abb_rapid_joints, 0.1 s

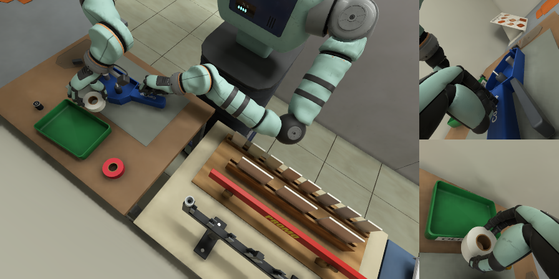R joints 93 60 -92 104 85 -94 135, 558 -225 931, 0 1 -100, 82 -57 -1, 45, tips 12 10 105, 20 68 105, 4 68 105. L joints 51 18 -58 106 35 -57 45, 427 -149 890, 23 -37 -90, -48 76 -43, 0, tips 18 -37 67, 14 -43 105, 5 -37 62. Torso joints 235. Base. Camera 719 196 1483, -43 -15 -89, -57 81 14
T_ROB_R: MoveAbsJ [92.9,60.4,-91.7,104.4,84.6,-94.0,134.9], vmax, fine, tool0;
T_ROB_R: g_MoveTo 45.0;
T_ROB_R: Set_thumb [12.0,10.3,104.8];
T_ROB_R: Set_index [20.1,67.9,105.3];
T_ROB_R: Set_middle [4.5,67.8,105.3];
T_ROB_L: MoveAbsJ [51.1,17.6,-58.2,105.7,35.4,-57.0,45.2], vmax, fine, tool0;
T_ROB_L: g_MoveTo 0.0;
T_ROB_L: Set_thumb [17.9,-37.0,67.5];
T_ROB_L: Set_index [14.0,-42.9,105.3];
T_ROB_L: Set_middle [5.2,-36.7,62.4];
Set_torso [235.3];
Set_base [0.0,0.0,0.0];

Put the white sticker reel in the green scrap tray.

T_ROB_R: MoveAbsJ [92.1,54.0,-89.9,91.4,83.8,-90.5,127.3], vmax, fine, tool0;
T_ROB_R: g_MoveTo 30.2;
T_ROB_R: Set_thumb [13.4,27.5,102.3];
T_ROB_R: Set_index [19.0,60.6,104.4];
T_ROB_R: Set_middle [4.7,60.8,104.0];
T_ROB_L: MoveAbsJ [50.9,17.3,-58.8,104.3,35.1,-56.4,44.7], vmax, fine, tool0;
T_ROB_L: Set_thumb [18.4,-37.2,68.1];
T_ROB_L: Set_index [14.9,-39.2,103.4];
T_ROB_L: Set_middle [5.0,-36.3,63.0];
Set_base [0.0,0.1,0.0];
